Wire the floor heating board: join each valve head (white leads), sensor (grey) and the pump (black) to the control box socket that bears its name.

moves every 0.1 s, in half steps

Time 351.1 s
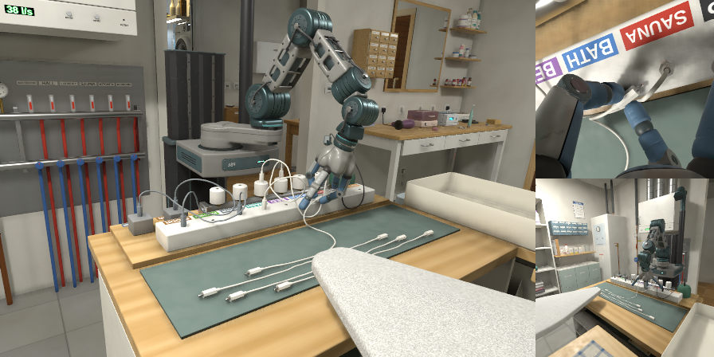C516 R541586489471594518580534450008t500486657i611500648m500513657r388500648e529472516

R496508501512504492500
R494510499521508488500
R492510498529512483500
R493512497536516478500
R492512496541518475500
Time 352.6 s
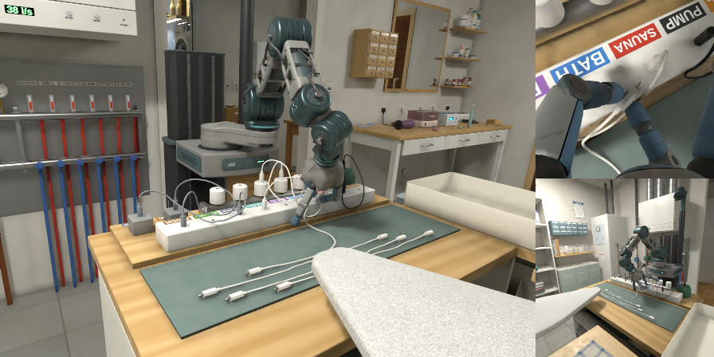C516 R540584488504579561580534450010t500486657i611500648m500514657r388500648e513482489

hold
R500460500t500504498m500494497
R497420499499502503500t500506498i497500502m500492496r505500503
R487400499493508514500i496500503m500491496r507500504
R478404496486514526500i495500504r507500504
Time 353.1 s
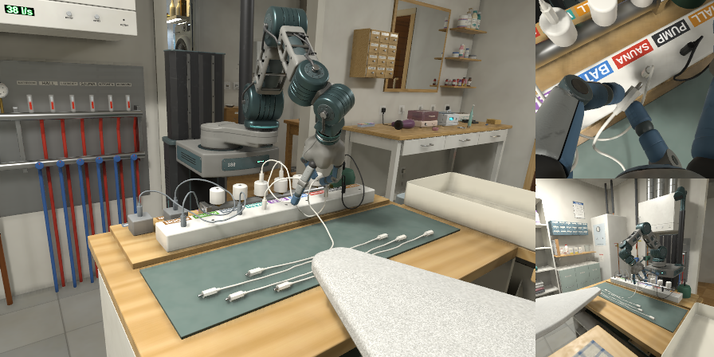C516 R539568487501582558575537446009t500487657i608500650m500514657r393500651e511475495

R471424493478520539500i494500504r508500504
R464446493474526548500i492500504r507500504
R462462494469528552500
R463472491464530550500i495500503r504500502
R461480492461530550500e517482551
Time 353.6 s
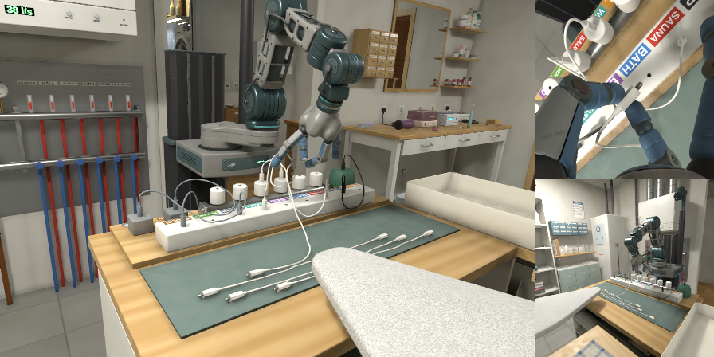C516 R528557485477590537540543420009t500486657i600500655m500514657r402500655e512465514

R460488490458530549500
R460496490456530546500
R458504492452530544500
R458520492451528542500
R464542493453526538500
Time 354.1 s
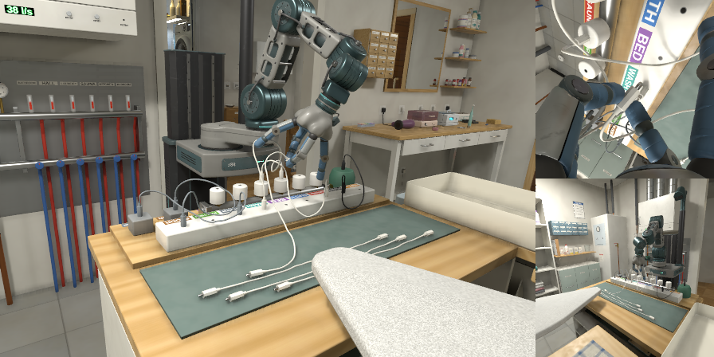C516 R518558482453587514506519402009t500486657i599500656m500514657r403500656e518464520

R472572494464520529500
R481592496476512518500
R489590498487504509500
R497572499
R498540501
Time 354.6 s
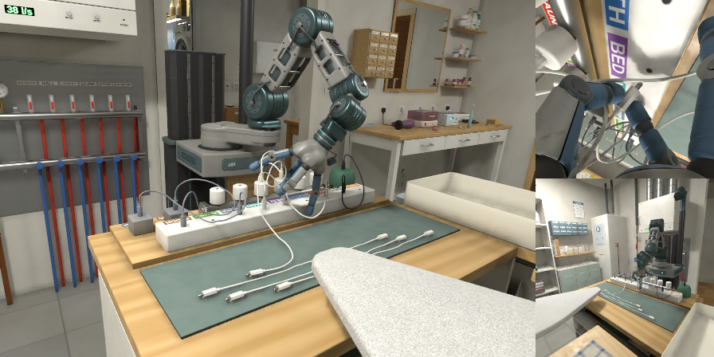C516 R514579480441580504494500400009t500486657i599500656m500514657r403500656e530472515

hold
hold
hold
R500500500
hold
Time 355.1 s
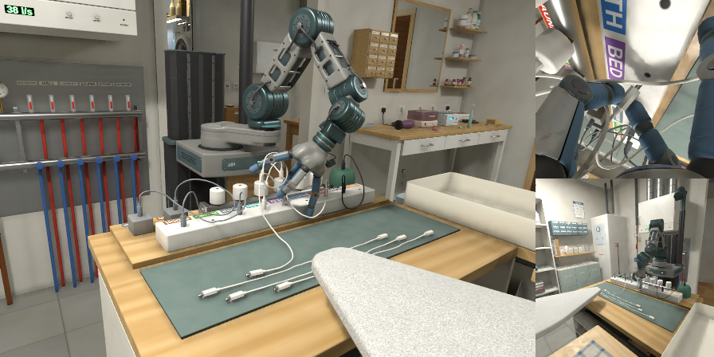C516 R514580480441581503494500400009t500486657i599500656m500514657r403500656e530472514

hold
R503506501t500507497i500500499m500489495
R506512498t500507496m500488494
R509514499t500508496i499500500
R507512500m500487493
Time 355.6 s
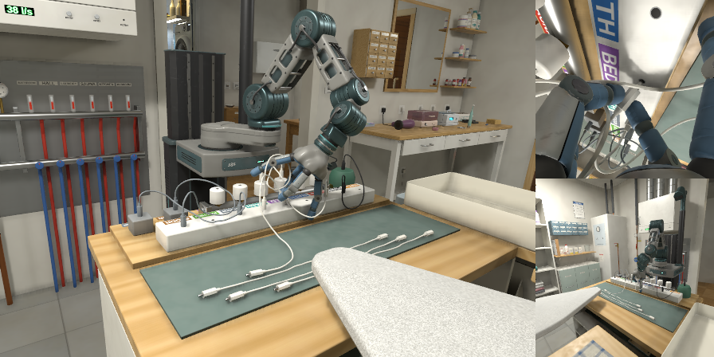C516 R515582480441581503494500400008t500487657i598500655m500514657r403500656e531473513

hold
hold
R504500499501500497500
R506500498499500496500
R509500499498500494500
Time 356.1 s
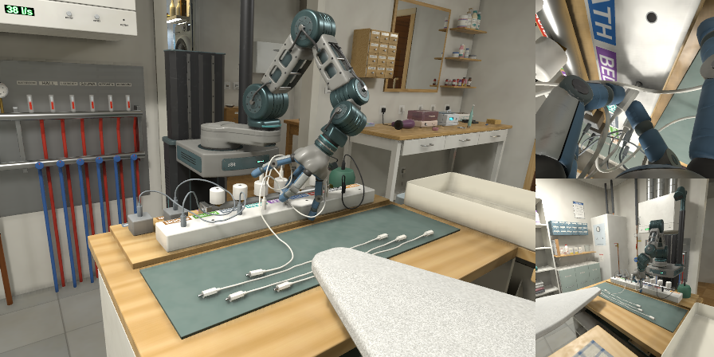C516 R516582480443582503494500400008t500487657i598500656m500514657r403500656e531474513

R509500499500500493500
R507498500
R506500498499500496500
R509500499499500496500
R507500500499500496500
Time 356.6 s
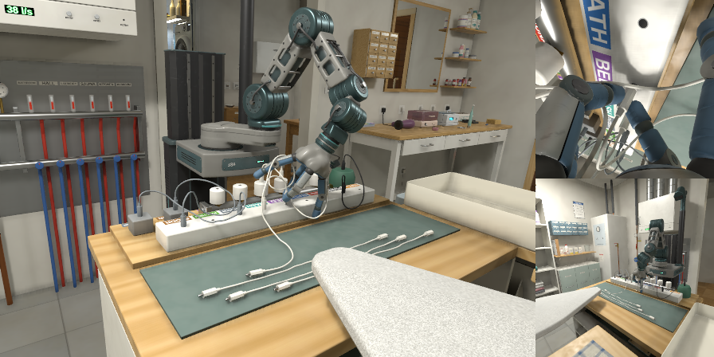C516 R518582480446584503494500400008t500487657i598500656m500514657r403500656e530472514

hold
R502500499501500497500
hold
hold
hold
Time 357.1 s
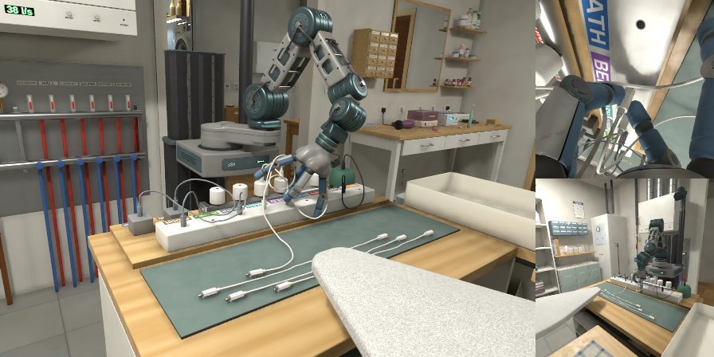C516 R518582480447585503494500400008t500487657i598500656m500514657r403500656e529472515

Rt500513492i503500499m500479487r497500499
R498502501t500521487i504500498m500468477r496500498
R498504501t500523485i501500499m500464473r498500499
R498508501i499500500r501500500
R498510501i498500501r502500501
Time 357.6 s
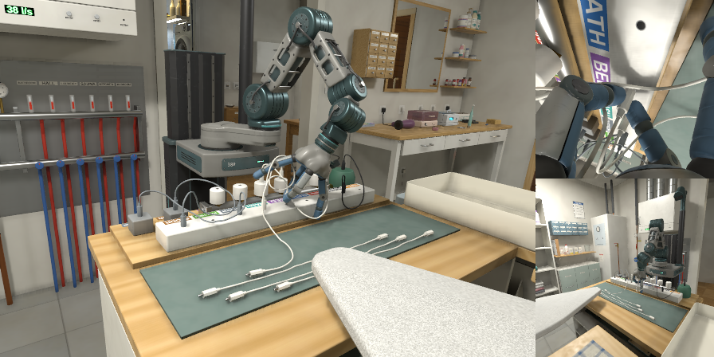C516 R518583480447585503494500400006t500488656i599500655m500513657r401500655e529472514

R498512501i498500501r502500501
R500514500
R500516500
hold
hold
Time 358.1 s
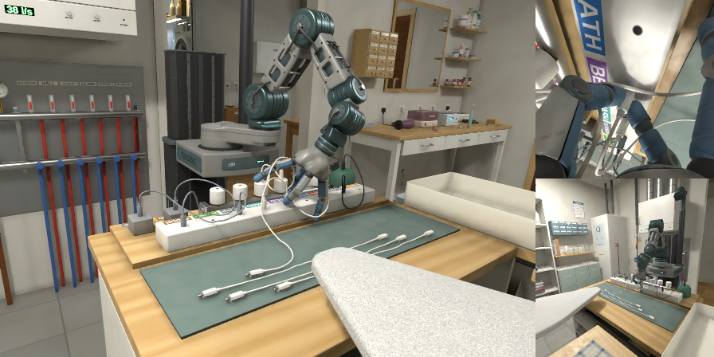C516 R518584480447585503494500400006t500488656i598500655m500513657r402500655e530473513

R500502500
R500498500
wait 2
Rm500465474
Rt500516491i506500497m500473482r494500497
Rt500503498i515500492m500491494r485500491
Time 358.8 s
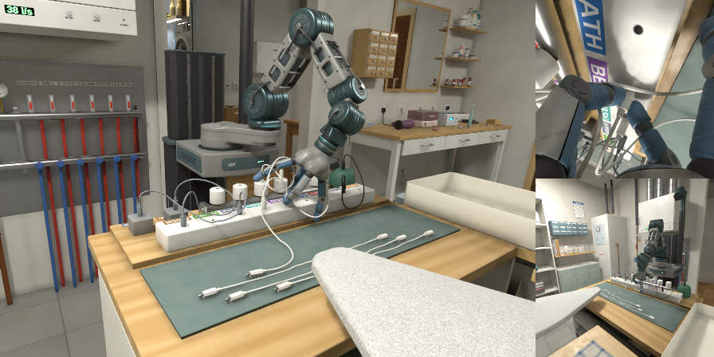C516 R518584480447585503494500400007t500488656i601500654m500513657r399500654e530473514

Rt500494501i520500487m500505500r478500486
Rt500492501i515500490m500506500r484500489
Rt500493502i513500490m500506501r489500492
Rr493500494
Rt500499500m500501500
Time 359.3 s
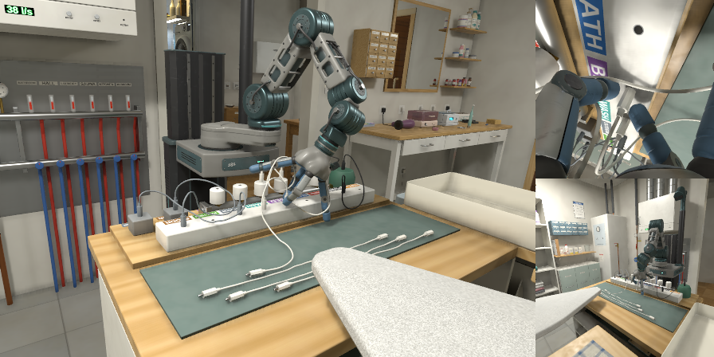C516 R518584480447585503494500400022t500479658i623500639m500520657r378500640e530473514

R503494501t500501500i502500498
R506470501
R512442499501500497500
R523422499499500491500
R535416498499500484500
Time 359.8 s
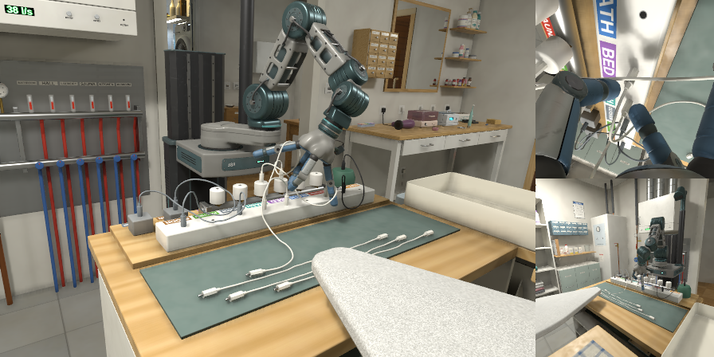C516 R522571480452588502494500400020t500481658i624500638m500520657r376500638e525468519

R552432499499500477500
R564456496500500467500
R570478494499500462500r499500499
R573488495497500459500
R575494494498502458500
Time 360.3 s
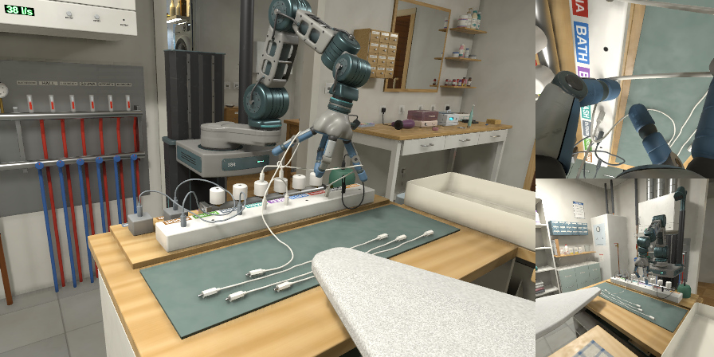C516 R539563480480598501496500400020t500480658i617500644m500520657r376500638e516462527

R577494492497502456500i505500495
R579492486497504452500i510500491
R584484485497504452500t500500499i519500484
R593470481496506462500i528500477r500500501
R583472491501508480500i521500482
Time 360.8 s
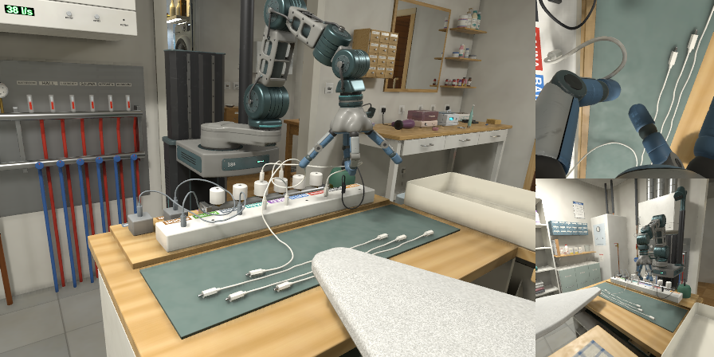C516 R560560478511599499496499400020t500481657i625500636m500520657r375500637e512461528

R547486498i504500497
R516496499i499500501
hold
R499502498501500497500i498500502
R500500500
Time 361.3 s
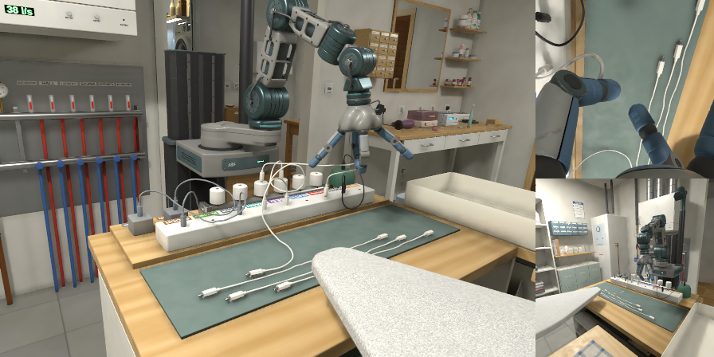C516 R564559478514599499494500400020t500481657i624500637m500520657r376500638e514462527

hold
hold
hold
R502472474500514507500
R505448446501528512500
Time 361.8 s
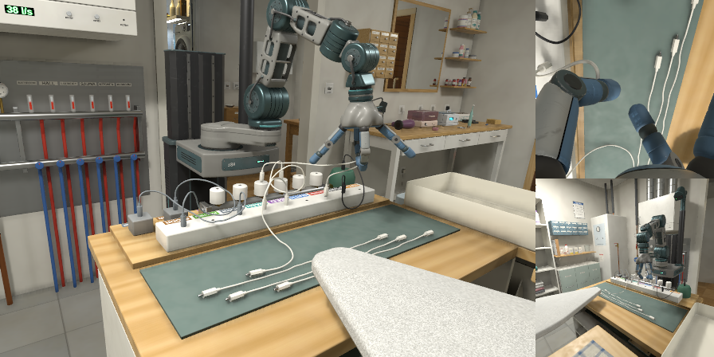C516 R564555474511599498488500401020t500481657i624500638m500520657r376500638e514462526

R502456420503542512500
R495480405505550511500
R486496399504556509500
R477504400503558508500
R466506405501560504500
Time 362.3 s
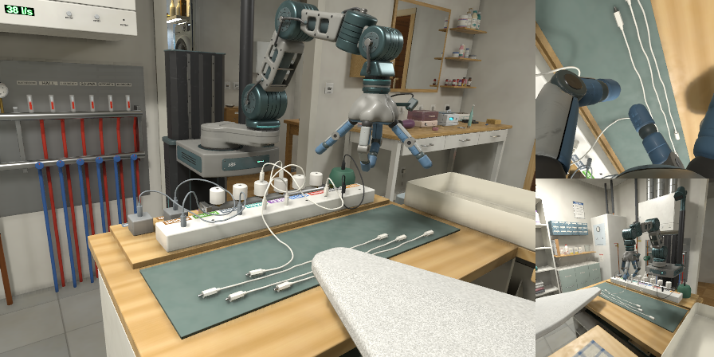C516 R561551450501600500443501418020t500481657i624500638m500520657r376500638e520469510

R458508411501562502500
R449510423501566502500
R440512434501568502500
R432514444498570501500
R429514451497572499500
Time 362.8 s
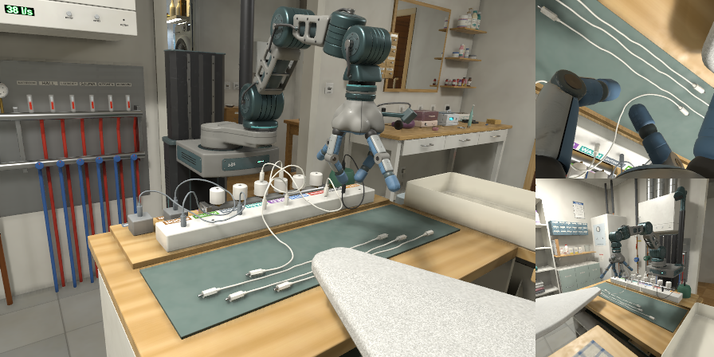C516 R545554431500600500406500467020t500481657i624500638m500520657r376500638e516475496

R429516454497572499500
R429518454500570500500
R427522455500570500500
R426526458500572500500
R427528462498572501500e475518476
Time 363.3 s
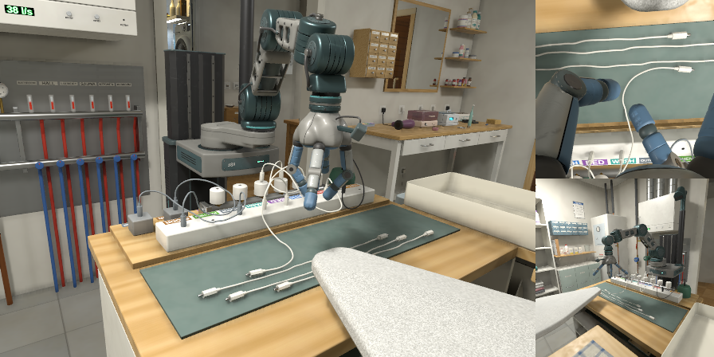C516 R526560420500600500405500532020t500481657i624500638m500520657r376500638e508478488

R426532468500570500500e474520479
R425536473500568500500
R422544477498568501500
R425556478498564501500
R434568477500556500500
